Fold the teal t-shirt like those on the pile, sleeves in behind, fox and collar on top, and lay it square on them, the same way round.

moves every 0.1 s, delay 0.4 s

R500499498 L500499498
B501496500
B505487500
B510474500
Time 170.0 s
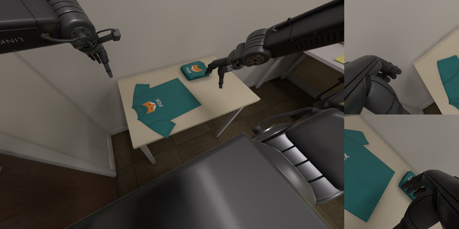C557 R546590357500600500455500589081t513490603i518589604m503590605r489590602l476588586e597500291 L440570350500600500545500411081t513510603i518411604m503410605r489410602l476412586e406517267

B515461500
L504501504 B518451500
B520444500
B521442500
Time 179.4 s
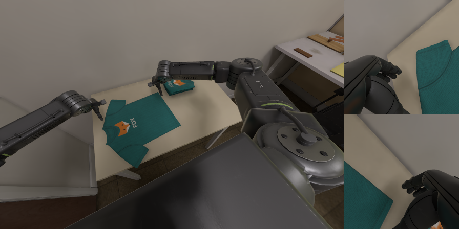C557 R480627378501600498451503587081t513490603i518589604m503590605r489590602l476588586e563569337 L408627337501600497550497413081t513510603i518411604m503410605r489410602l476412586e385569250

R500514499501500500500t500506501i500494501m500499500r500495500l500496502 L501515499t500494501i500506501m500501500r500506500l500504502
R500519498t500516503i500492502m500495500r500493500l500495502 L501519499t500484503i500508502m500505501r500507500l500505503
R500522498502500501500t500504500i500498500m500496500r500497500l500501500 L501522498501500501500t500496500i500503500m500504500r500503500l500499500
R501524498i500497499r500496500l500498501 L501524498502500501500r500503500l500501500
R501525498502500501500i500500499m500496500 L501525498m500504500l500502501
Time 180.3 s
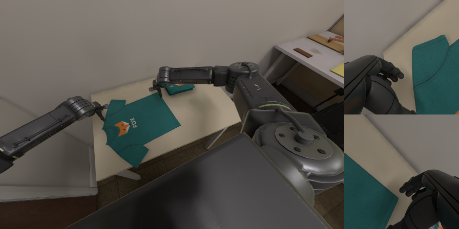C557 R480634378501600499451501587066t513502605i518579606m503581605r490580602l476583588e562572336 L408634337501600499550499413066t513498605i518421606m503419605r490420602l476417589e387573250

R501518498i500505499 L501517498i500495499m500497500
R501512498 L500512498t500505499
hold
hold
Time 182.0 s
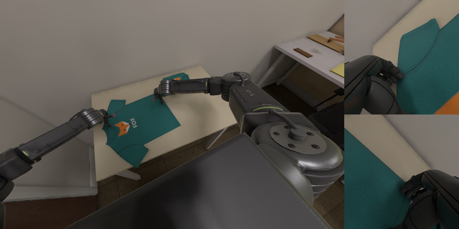C557 R480648378500600501451499587066t513500605i518579605m503578605r490579602l476581589e560580334 L409648337499600501550501413066t513500604i518422605m503421606r490420602l476420590e390580251

hold
Rt500504500i500494500m500495500r500495500l501488502 Lt500494500i500506500m500505499r500505500l501504502
hold
Ri500494500m500495500r500495500l500491501 Lt500494500i500506500m500505500r500505500l500504501
Rt500504500i500494500m500495500r500495500l500493500 Lt500494500i500506500m500505500r500505500l500506501
Rt500504500i500494500m500495500r500495500l500494500 Lt500494500i500506500m500505500r500505500l500506500
Rt500504500i500495500m500495500r500495500l500493500 Lt500494500i500505500m500505500r500505500l500506500
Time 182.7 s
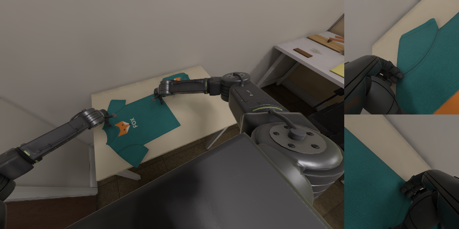C557 R479649378500600501451499587066t513500605i518578605m503578605r490579602l476580590e559580334 L409649337499600501550501413065t512500604i518422605m503421606r490421602l476420590e390580251

Rt500504500i500495500m500495500r500495500l500494500 Lt500495500i500505500m500505500r500505500l500505500
Rt500505500i500495500m500495500r500495500l500494500 Lt500495500i500505500m500505500r500505500l500506500
Rt500505500i500495500m500495500r500495500l500495500 Lt500495500i500505500m500505500r500505500l500505500
Rt500505500i500495500m500495500r500495500l500495500 Lt500495500i500505500m500505500r500505500l500505500
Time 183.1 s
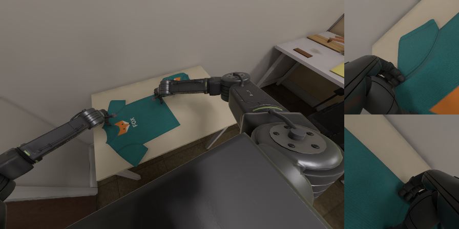C557 R479649378500600501451499587053t512504605i518569605m503571605r490571602l477565591e559580334 L409649337499600501550501413050t512493604i518431605m504429605r490429602l477429592e390580251

Rt500505500i500495500m500495500r500495500l500495500 Li500505500m500504500r500505500l500505500
Rt500506500i500495500m500495500r500495500l500496500 Lt500496500i500505500m500504500r500505500l500505500
Rt500506500i500495500m500495500r500495500l500496500 Lt500495500i500505500m500504500r500505500l500505500
Rt500506500i500495500m500495500r500495500l500496500 Li500505500m500504500r500505500l500505500
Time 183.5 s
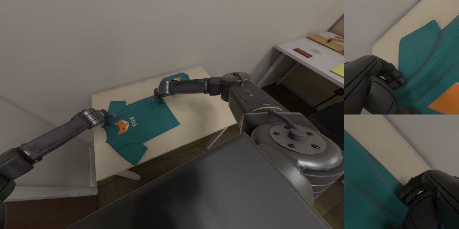C557 R479649378500600501451499587045t512507605i518564605m504565605r490566602l477558591e559580334 L409649337499600501550501413041t512489604i518436605m504435605r490434602l477435592e390580251

Rt500506500i500495500m500495500r500495500l500496500 Lt500495500i500505500m500504500r500505500l500505500
Rt500506500i500495500m500495500r500495500l500496500 Lt500495500i500505500m500504500r500505500l500505500
Rt500506500i500495500m500495500r500495500l500496500 Li500505500m500504500r500505500l500505500
Rt500507500i500495500m500495500r500495500l500496500 Lt500495500i500505500m500504500r500505500l500505500
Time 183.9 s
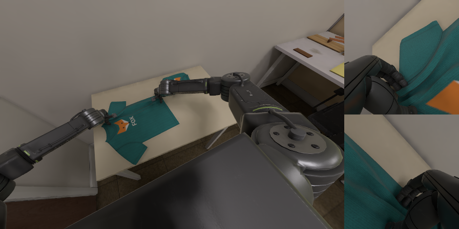C557 R479649378500600501451499587033t512513605i518558605m504559605r490559602l477552591e559580334 L409649337499600501550501413030t512485604i518443605m504441605r490441602l477442592e390580251

Rt500507500i500495500m500495500r500495500l500495500 Lt500495500i500506500m500504500r500505500l500505500
Rt500507500i500495500m500495500r500495500l500495500 Lt500495500i500506500m500504500r500505500l500505500
Rt500507500i500494500m500495500r500495500l501496500 Lt500495500i500506500m500505500r500505500l500505500
Rt500508500i500494500m500495500r500495500 Lt500494500i500507499m500505500r500505500l500505500
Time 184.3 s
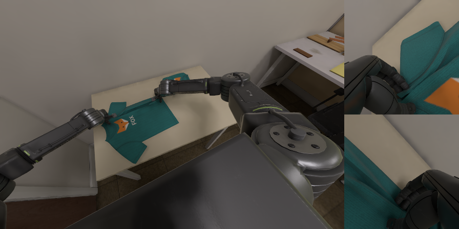C557 R479649378499600501451499587021t512518605i518552605m504552605r490552602l476547591e559580334 L409649337499600501550501413020t512480604i518449605m504446605r490447602l477448592e390580251

Rt500509499i500493499m500495500r500494500 Lt500494500i500507498m500505500r500506500l501505500
Rt500510499i500493498m500494500r500494500 Lt500493500i500506498m500505500r500506500l501504500
Rt500505499m500494499 Lt500497499m500505500r500506499
Rt501513496i499494497m500497498r500497499 Lm500506500
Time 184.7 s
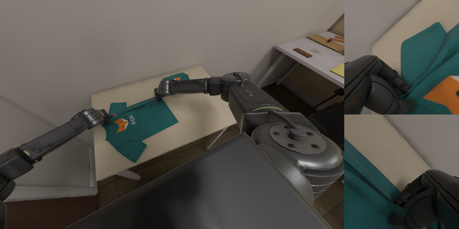C557 R479649378499600501451499587010t512524605i518547606m504547605r490546602l476541592e559580334 L409649337499600501550501413011t512476605i518455606m504451605r490453602l476454592e390580251

Rt503527490i498487494m501493496 Lm500506499
Rt505538481i497481490m501490494 Lt501488497m500502498
Rt505540479i497478489m501489494 Lt503474491i498510495m500504496
Lt505463483i497517491m501507494
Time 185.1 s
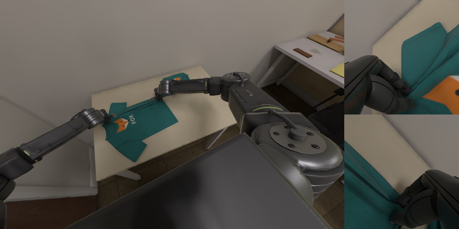C557 R479649378499600501451499587004t512526606i518542606m503542606r490540603l477540592e559580334 L409649337499600501550501413005t512475606i518458605m504456606r489460603l477460592e390580251

Lt505462480i498519490m501509494
Rm503489494
hold
Lm499510495
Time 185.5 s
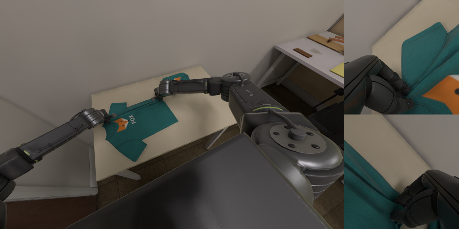C557 R479649378499600501450499587001t513530605i518543606m503543606r490538602l477540592e559580334 L409649337499600501550501413003t512474605i518459605m503457605r489462602l477460592e390580251

hold
Li498521489
Lm501511494
hold
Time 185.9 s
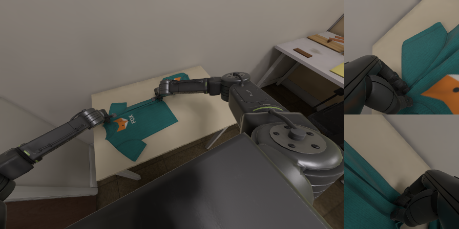C557 R479649378499600501451499587000t512530605i518542606m502542606r490538602l477540592e559580334 L409649337499600501550501413002t512471605i518457606m505457605r489461602l477460592e390580251

hold
hold
hold
hold
L500502500
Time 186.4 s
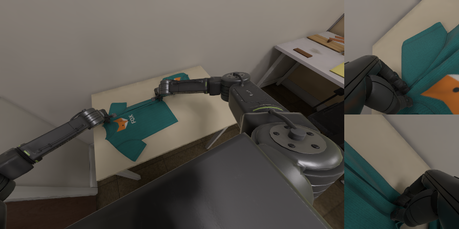C557 R479649378499600501451499587000t512530605i518542606m502542606r490538602l477540592e559580334 L409649337499600501550501413002t512471605i518457606m504457606r489461602l477460592e390580251

hold
hold
R500503500
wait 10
R501497500 L500497499
R501492500501500501500 L500491499501500501500
R501486500 L500485500
R501480499t505538479e505489503 L500479500
R501474498501500501500 L499475499501500501500
R501472499502500501500 L499473499
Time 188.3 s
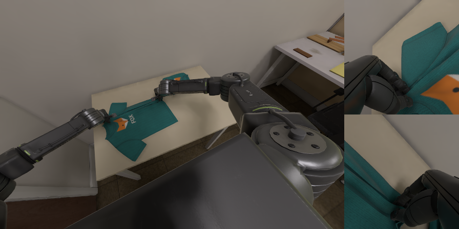C557 R479649378499600501451499587000t512530605i518542606m502542606r490538602l477540592e559580334 L409649338499600501550501413002t512471605i518457606m504457606r489461602l477460592e390581252

R501471499502500501500i496478488 L498471500502500501500e493486497
R500470500503500502500 L499469501503501501500e493485498
R500468500504501502500 L498468502504501502500
R499467501505501502500m503488494 L498467503505501503500
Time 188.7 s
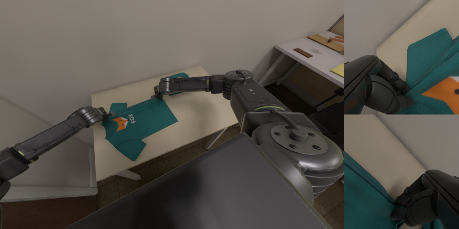C557 R479645378499600502451497587000t512531605i518542606m502542606r490538602l477540592e561578334 L409645337499600502550503413002t512471605i518457606m504457606r489461602l477460592e389578250

R498467501505501502500 L497467503505501503500
R498467503505501502500 L496467504505501503500
R498467503505501503500m502488493 L496468505505501502500
R498468504504501503500e501487503 L496468506505501502500
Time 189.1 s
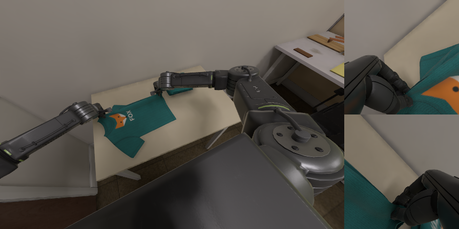C557 R480636378497600504451495587000t512531605i519543606m502542606r490538602l477540592e564574335 L408636338498600504549505413002t512471605i518457606m504457606r489461602l477460592e387574249

R497469504504501503500 L496469507504501502500
R497470504504501502500 L495470507504501502500
R497473504504501502500 L495473507504501502500
R497475505504501502500 L495475507504501502500e499488503
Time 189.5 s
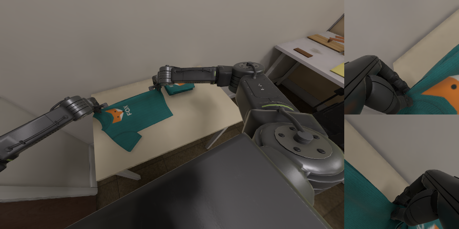C557 R479625379495599510452488587000t513531605i519543606m503542607r490538602l477540592e565571336 L407625339494599510548512413002t512471605i518457606m504457606r489461602l477460592e385571248

R497478504t505537479 L496478507504501502500
R498481504503501501500 L497480506
R499486502 L498487503t505464481
R499492501502500501500 L499492501501500501500
